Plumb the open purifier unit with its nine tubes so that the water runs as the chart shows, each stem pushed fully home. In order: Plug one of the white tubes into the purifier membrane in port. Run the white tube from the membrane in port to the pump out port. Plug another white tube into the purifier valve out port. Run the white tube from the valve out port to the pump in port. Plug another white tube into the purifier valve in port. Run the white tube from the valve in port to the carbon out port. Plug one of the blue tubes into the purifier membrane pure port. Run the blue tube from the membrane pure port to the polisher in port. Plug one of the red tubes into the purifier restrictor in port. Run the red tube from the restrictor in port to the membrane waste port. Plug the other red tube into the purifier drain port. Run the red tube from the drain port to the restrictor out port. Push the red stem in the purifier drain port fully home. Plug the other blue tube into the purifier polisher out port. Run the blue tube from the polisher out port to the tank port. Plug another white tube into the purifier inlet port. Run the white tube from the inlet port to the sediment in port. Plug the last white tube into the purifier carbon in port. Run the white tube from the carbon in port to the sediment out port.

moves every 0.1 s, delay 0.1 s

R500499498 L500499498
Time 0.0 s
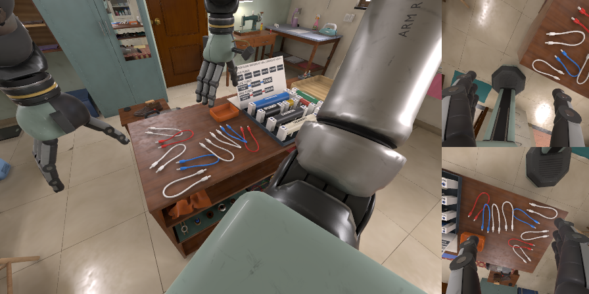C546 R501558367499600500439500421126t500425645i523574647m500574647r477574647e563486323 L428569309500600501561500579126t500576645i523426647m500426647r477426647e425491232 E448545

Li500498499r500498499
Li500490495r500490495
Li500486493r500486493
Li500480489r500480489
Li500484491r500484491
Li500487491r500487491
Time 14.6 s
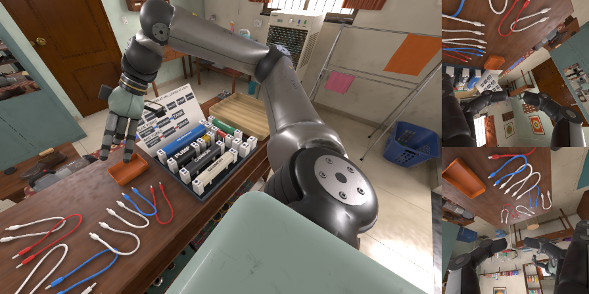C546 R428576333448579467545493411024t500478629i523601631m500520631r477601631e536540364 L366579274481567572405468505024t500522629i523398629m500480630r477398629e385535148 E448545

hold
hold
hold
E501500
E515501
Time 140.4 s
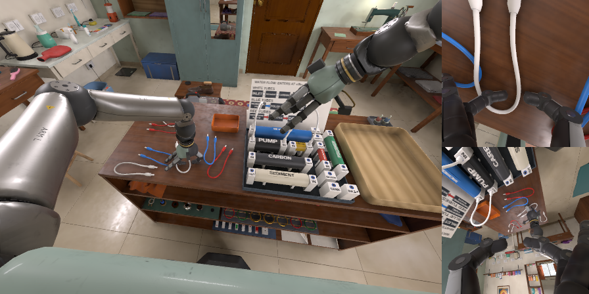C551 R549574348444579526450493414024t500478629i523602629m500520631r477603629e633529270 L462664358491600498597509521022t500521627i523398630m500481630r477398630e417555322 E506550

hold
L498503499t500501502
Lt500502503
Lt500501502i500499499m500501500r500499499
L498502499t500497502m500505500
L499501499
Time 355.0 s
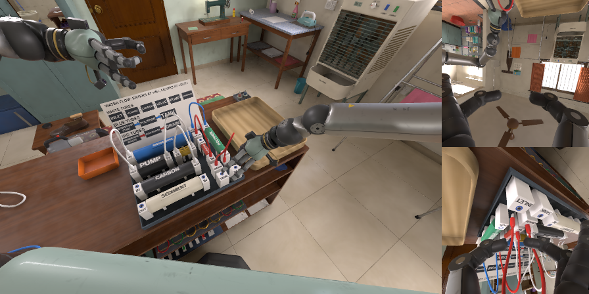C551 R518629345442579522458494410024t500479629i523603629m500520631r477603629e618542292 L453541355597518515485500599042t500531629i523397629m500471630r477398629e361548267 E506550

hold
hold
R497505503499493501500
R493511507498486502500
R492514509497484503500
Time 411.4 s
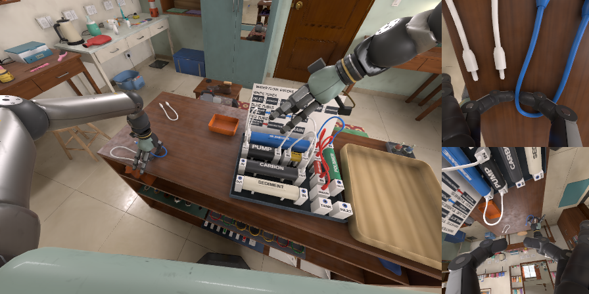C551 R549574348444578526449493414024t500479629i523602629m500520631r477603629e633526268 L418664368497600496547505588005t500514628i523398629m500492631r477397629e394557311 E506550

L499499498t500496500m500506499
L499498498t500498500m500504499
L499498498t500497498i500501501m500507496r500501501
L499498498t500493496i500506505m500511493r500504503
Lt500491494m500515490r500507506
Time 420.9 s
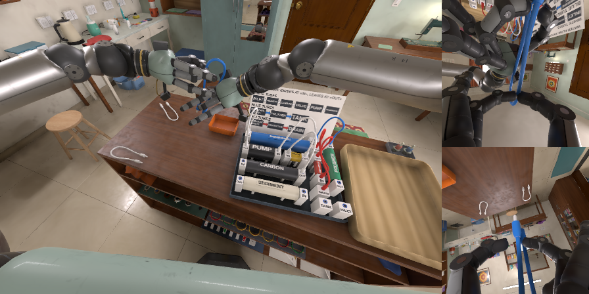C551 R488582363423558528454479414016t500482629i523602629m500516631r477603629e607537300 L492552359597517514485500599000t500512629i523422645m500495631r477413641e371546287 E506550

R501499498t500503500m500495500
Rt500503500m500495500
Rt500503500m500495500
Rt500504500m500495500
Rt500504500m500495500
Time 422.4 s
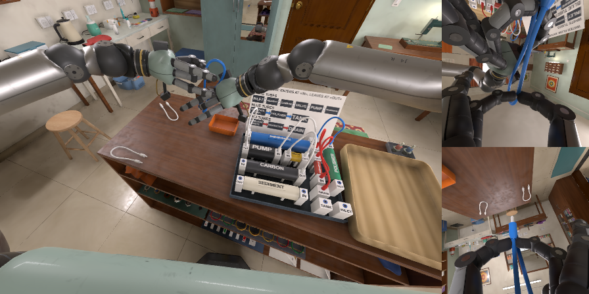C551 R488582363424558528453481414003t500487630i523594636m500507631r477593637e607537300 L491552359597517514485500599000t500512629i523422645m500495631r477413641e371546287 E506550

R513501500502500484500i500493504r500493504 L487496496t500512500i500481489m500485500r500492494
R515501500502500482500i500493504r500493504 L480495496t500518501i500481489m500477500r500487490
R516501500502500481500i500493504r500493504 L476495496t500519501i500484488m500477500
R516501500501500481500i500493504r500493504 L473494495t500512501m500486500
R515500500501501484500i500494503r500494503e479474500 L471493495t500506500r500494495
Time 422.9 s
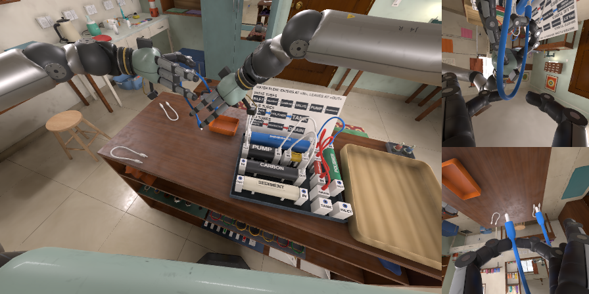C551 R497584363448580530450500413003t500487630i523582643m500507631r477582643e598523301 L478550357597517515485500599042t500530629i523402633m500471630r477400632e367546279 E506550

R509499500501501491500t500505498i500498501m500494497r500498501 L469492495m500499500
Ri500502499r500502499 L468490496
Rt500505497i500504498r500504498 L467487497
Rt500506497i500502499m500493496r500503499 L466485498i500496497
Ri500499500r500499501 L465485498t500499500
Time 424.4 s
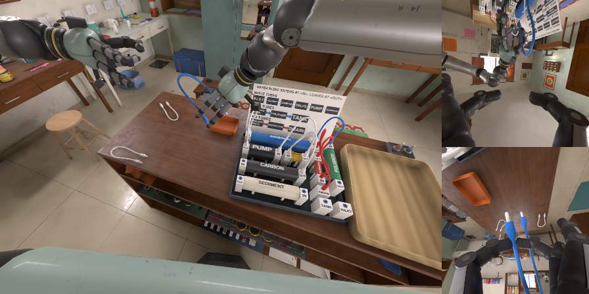C551 R499584364453583531450503414003t500487630i523578645m500507631r477578645e596519300 L452541355598517514485500599043t500531629i523398629m500471630r477398629e361547267 E506550

R501496499502503507500
R501492499504506515500
R502491498504507518500
R502491498504507517500 L503498498
R500491498505507517500
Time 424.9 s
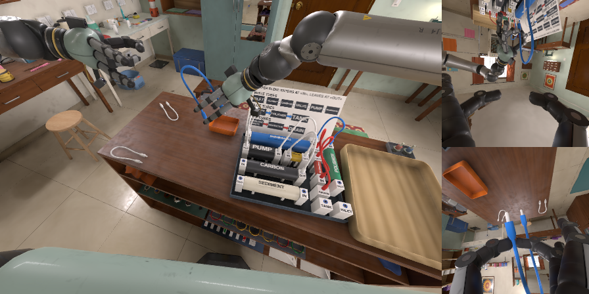C551 R498581364439568540442495419003t500487630i523578645m500507631r477578645e608528297 L453541355598517514485500599043t500531629i523398629m500471630r477398629e361547267 E506550

R499492498504507517500
R500494499503504511500
hold
hold
hold
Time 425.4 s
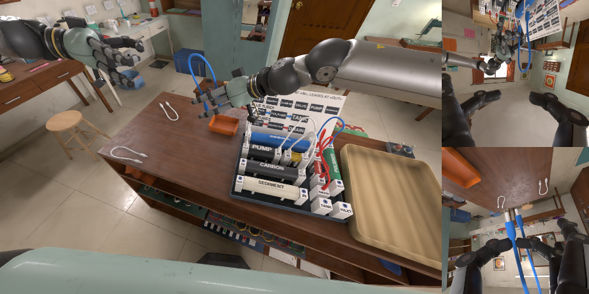C551 R498578364432556547438489422003t500487630i523578645m500508631r477578645e614534295 L452541355598517514485500599043t500531629i523398629m500471630r477398629e361547267 E506550

Rm500491495
hold
Rt500507496
Rm500490494 B500493494
B499482482
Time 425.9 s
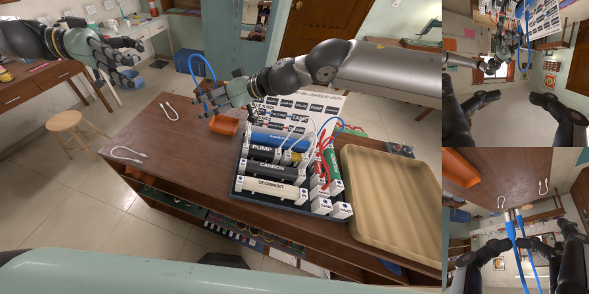C551 R499578364432556547438490422003t500487630i523578645m500507631r477578645e615534295 L453541355598516514485500599043t500531629i523398629m500471630r477398629e362547266 E506550

R505499498 B497469470
L510497498500500501500 B496458459
Rt500506497i500500501m500492496r500499500 L509497497 B496449450
R503499498500500501500 B495442443
B494438440
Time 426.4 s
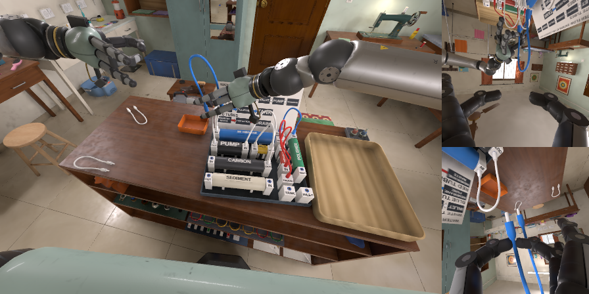C551 R499579364431555547438489423003t500487630i523578645m500508631r477577645e610535297 L453541355597517514485501599043t500531629i523398629m500471630r477398629e356547264 E506550

Ri500499500 B493437438
B493440440
B494445445
B495452452
R498499499m500491495 B496462462
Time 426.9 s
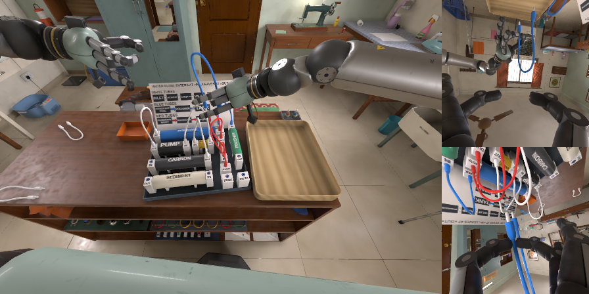C551 R498578364431555547438489422003t500487630i523577645m500508631r477577645e609535297 L452540355597517514485500599043t500531629i523398629m500471630r477398629e356547265 E506550

B498473473
B499485485
Rt500507496
hold
Rm500490494
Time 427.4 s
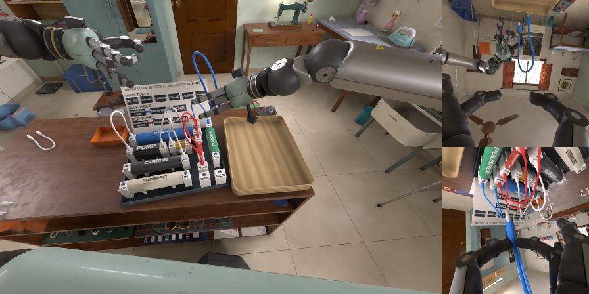C551 R498578364431556547438489422003t500487630i523577645m500508631r477577645e614535295 L452541356597517515485501599043t500531629i523398629m500471630r477398629e361547267 E506550

hold
hold
hold
Rt500508496m500489494
hold
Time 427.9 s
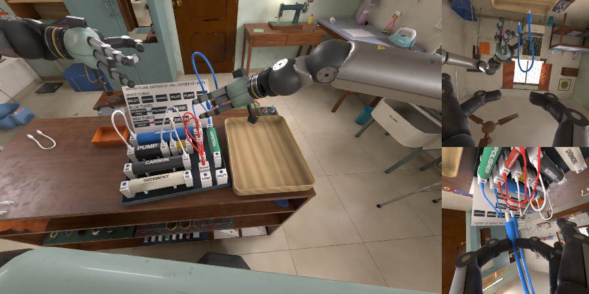C551 R498578364431555547438489423003t500487630i523577645m500507631r477577645e614535295 L452541355597517514485500599043t500531629i523398629m500471630r477398629e361547267 E506550

Rt500508495m500489493
hold
Rm500488493
hold
R503499498500497501500t500505497m500492496
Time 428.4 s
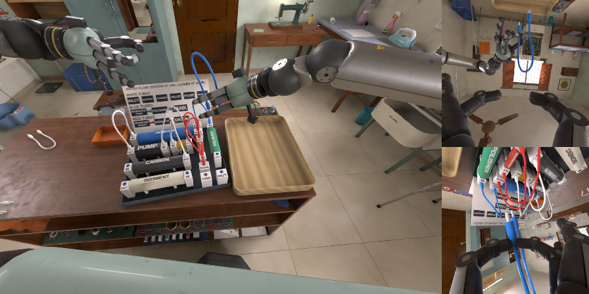C551 R498578364431555547438489422002t500487629i523577645m500508631r477577645e614535295 L452541356597517515485501599043t500531629i523398629m500471630r477398629e361547267 E506550

R506498498501490502500
R508497499502485503500
R510497499502483503500
R509498499502482504500t500506497
R509497499502482504500
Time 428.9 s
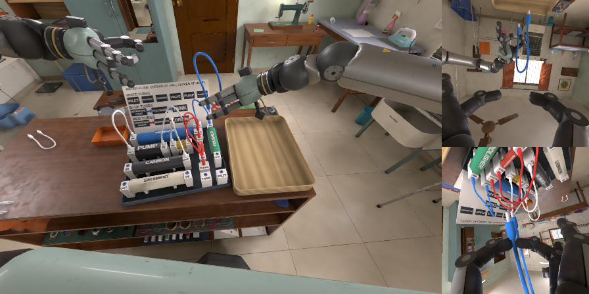C551 R502577364417550526464489407003t500487629i523577645m500508631r477577645e618539292 L452541356597517515485500599043t500531629i523398629m500471630r477398629e361547267 E506550

R509497499502483503500m500491495
R508497499502483503500
R508498499502483504500t500507496
R509498499502483504500
R509497499502483503500m500490494
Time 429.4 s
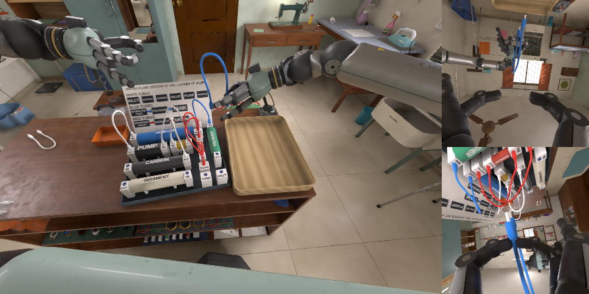C551 R506576363410545503493492401003t500487629i523577645m500508631r477577645e616541295 L452541355597517515485501599043t500531629i523398629m500471630r477398629e361547267 E506550

R508496499502483503500
R507499499502484503500
R505503498502486503500m500489494
R502509497502488503500
R499517496501492502500
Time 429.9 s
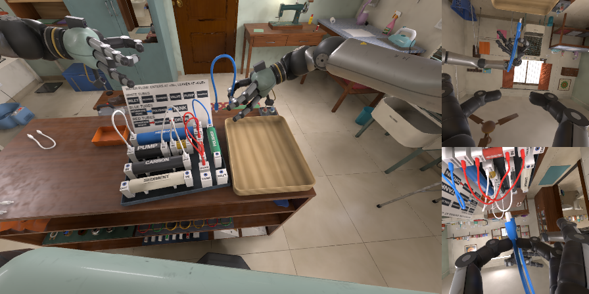C551 R509578362411540479521496402002t500487629i523577645m500508631r477577645e608540300 L452541355597517515485501599043t500531629i523398629m500471630r477398629e361547266 E506550

R496525495500496501500
R493530495t500505497m500492496
R491533494
R491533494
R492534494
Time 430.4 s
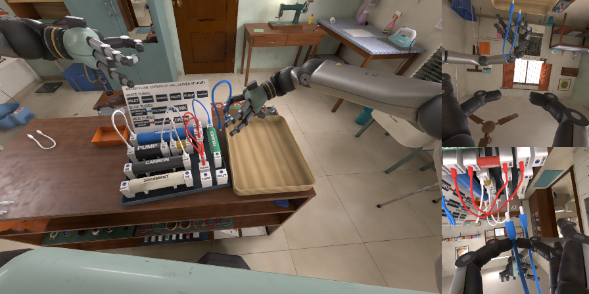C551 R504596360411539476525496403003t500487629i523577645m500508631r477577645e604547303 L452541355597517515485500599043t500531629i523398629m500471630r477398629e361547266 E506550

R492534494499500500500
R491534494
R491532495
R492533495
R492533494
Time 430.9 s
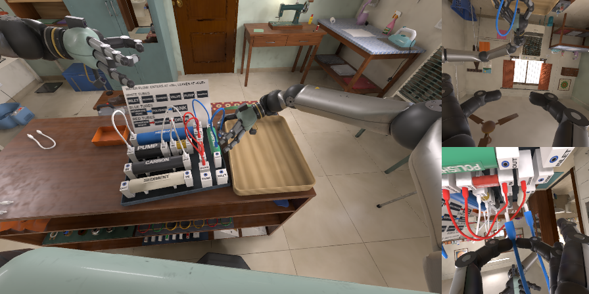C551 R499615358411539475525495403003t500487629i523577645m500508631r477577645e600557306 L452541355597517515485501599043t500531629i523398629m500471630r477398629e361547266 E506550

R493526495
R497513497
hold
hold
hold
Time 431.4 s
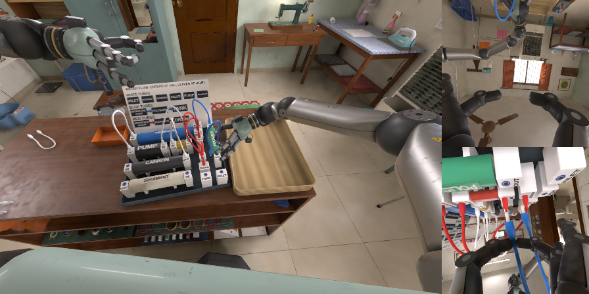C551 R497621357411539475525495403003t500487629i523577645m500508631r477577645e598561306 L452541355597517515485500599043t500531629i523398629m500471630r477398629e361547266 E506550

hold
hold
hold
hold
R503505499498494498500
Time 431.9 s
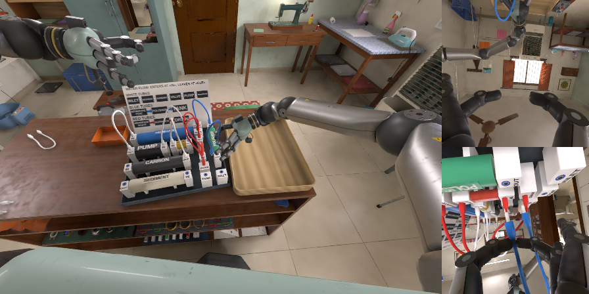C551 R497621357412539474526495404003t500487629i523577645m500508631r477577645e598561306 L452541355597517515485500599043t500531629i523398629m500471630r477398629e361547267 E506550

R504511500497488497500
R503513501497487498500t500506497m500491495
R502513500498489498500m500492495
R502512498499492498500
R501509497499495499500
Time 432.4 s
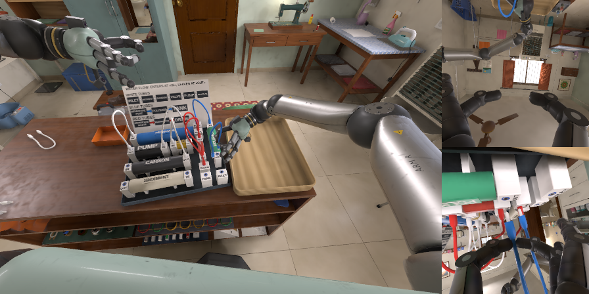C551 R499628357420541457543490410003t500487629i523577645m500508631r477577645e582561312 L453541355597517515485501599043t500531629i523398629m500471630r477398629e361547266 E506550

R501505497
R501501498500499500500
hold
hold
hold
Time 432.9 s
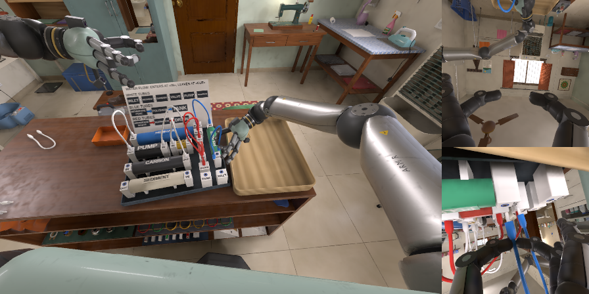C551 R499629357421541454545489412003t500488629i523577645m500508631r477577645e579562313 L452541355597517515485500599043t500531629i523398629m500471630r477398629e361547266 E506550

hold
hold
R500502499
R500505499501501499500
R499506498
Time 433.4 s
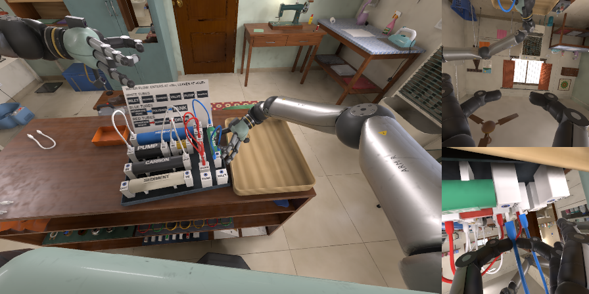C551 R498631357421542455545489411003t500488629i523577645m500508631r477577645e579562313 L452541355597517515485501599043t500531629i523398629m500471630r477398629e361547266 E506550

R499504498
R498504497
R498503497
R499503498499500499500
R499502499498500496500
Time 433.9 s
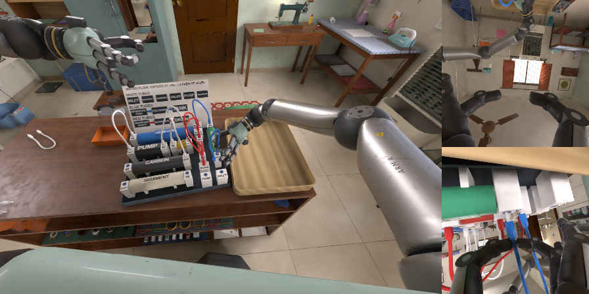C551 R497634356422543455544487411003t500488629i523577645m500508631r477577645e578564313 L453541355597517515485501599043t500531629i523398629m500471630r477398629e361547266 E506550

R499502499500501491500
R500501499504502486500
R502501499505502483500t500505497
R503501500505502482500
R502502500505502482500m500492496
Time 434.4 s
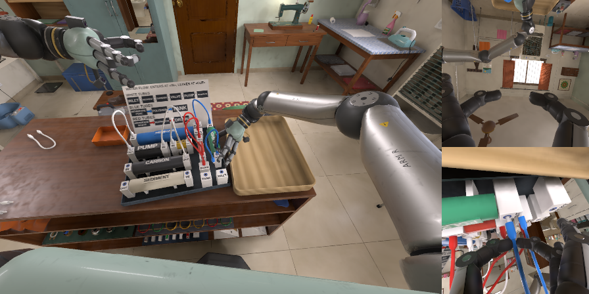C551 R497635357436566461537482409003t500488629i523577645m500508631r477577645e575553314 L453541355597517515485500599043t500531629i523398629m500471630r477398629e361547267 E506550

R502503500505502484500t500504498i500504498m500494497r500504498
R503505499503502490500i500508496r500508496
R504508498i500509496m500493497r500509496
R504507498t500505497i500507496m500492496r500508496
Rt500506497i500504498m500491496
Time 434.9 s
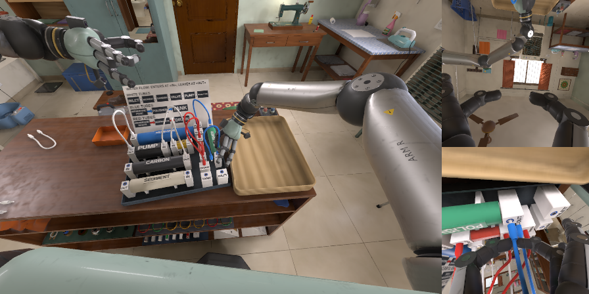C551 R498636358443575465533482407004t500487629i523586641m500508630r477586641e572547315 L453541356597517515485500599043t500531629i523398629m500471630r477398629e361547267 E506550

Rt500507497m500490495
Rm500489495
Rt500508496i500499500r500499501
Rt500509496i500498501m500488494r500498501
Ri500498501m500487493r500497502
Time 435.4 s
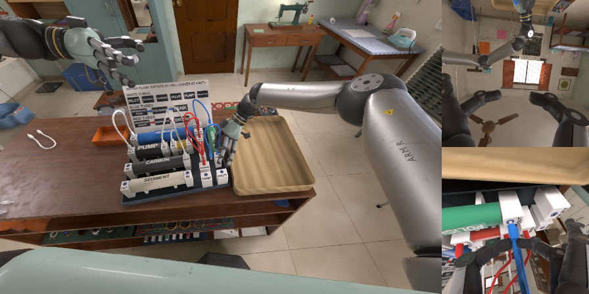C551 R497636358443575465533482407004t500487629i523586641m500508630r477586641e572547314 L453541356597517515485500599043t500531629i523398629m500471630r477398629e361547267 E506550

Rt500510495i500497502r500497502
Ri500497502m500486493r500497502
Ri500496502m500485492r500496502
Rt500511494i500496502m500484491
Ri500496502r500497501
R504506496i500497502r500497501
R506508496i500497501r500497501
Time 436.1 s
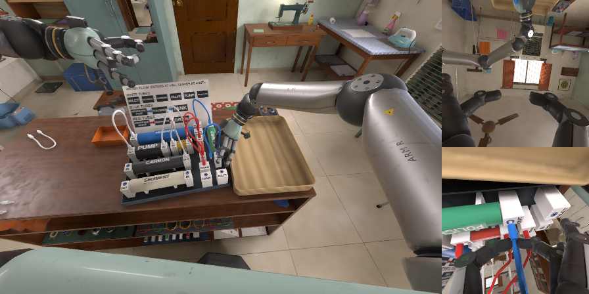C551 R497636358443575465533482407004t500487629i523581644m500508630r477581644e572547314 L453541356597517515485500599043t500531629i523398629m500471630r477398629e361547267 E506550

R507511496i500498501
R508516495
R508518495
R508519495
R507520495
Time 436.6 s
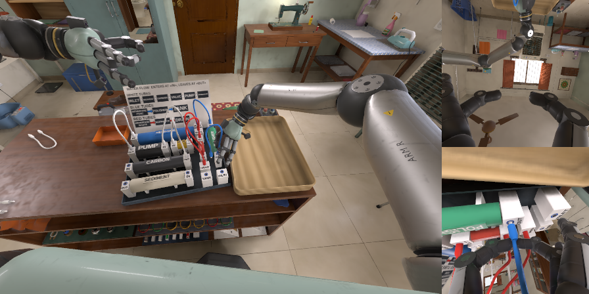C551 R498637359443575466534483407003t500487628i523578645m500508629r477579644e573548315 L453541356597517515485500599043t500531629i523398629m500471630r477398629e362547268 E506550

R506520495
R508515497
R508515497
R508516497
R508515497
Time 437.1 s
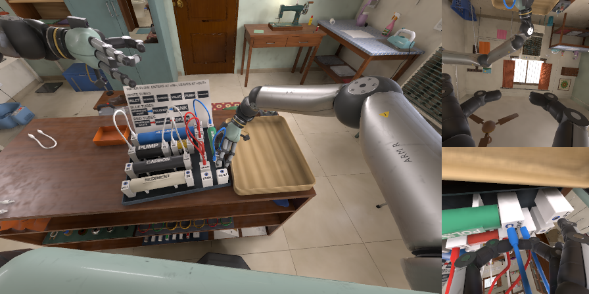C551 R497639358443575466534483407001t500488627i523578645m500506627r477579644e572549316 L453541356597517515485500599043t500531629i523398629m500471630r477398629e362547268 E506550

R508510498
R508504500
R508503500
hold
R507504499
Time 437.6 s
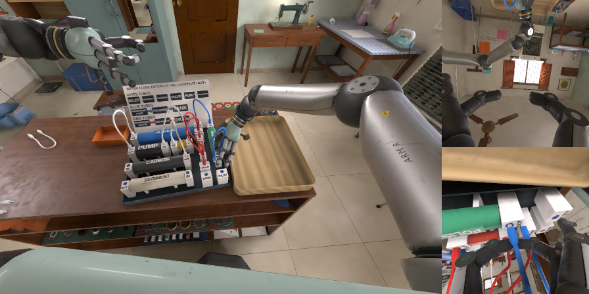C551 R497638357444575465533482408001t500488628i523578645m500506629r477579644e572548315 L453541356597517514485501599043t500531629i523398629m500471630r477398629e362547267 E506550

hold
hold
hold
R507500499
R507496499
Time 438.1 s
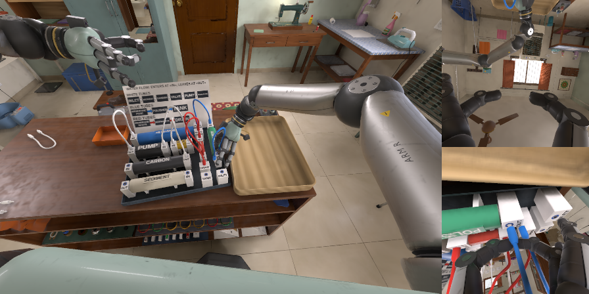C551 R498637357444575465533481407000t500487629i523578645m500506630r477579644e572547315 L453541356597517515485500599043t500531629i523398629m500471630r477398629e362547267 E506550

R506496499
hold
hold
R506498500t500511494i500499500m500487491r500499501
hold
